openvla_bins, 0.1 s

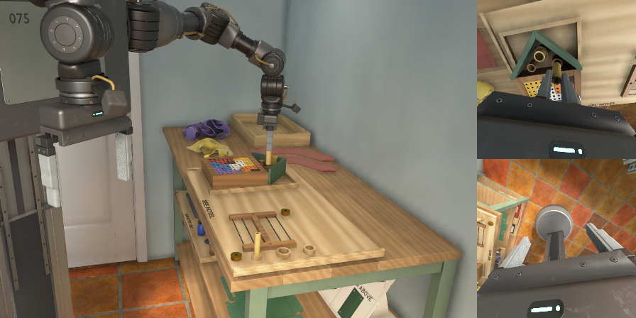R -211 35 627, -3 94 33, -56 26 -79, 110. L 106 -44 1497, -3 94 33, -12 32 -94, 18. Base. Camera 593, 3 -94 -33

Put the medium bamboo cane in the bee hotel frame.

128 128 128 128 128 128 255 128 128 128 128 128 128 1 128 128 128
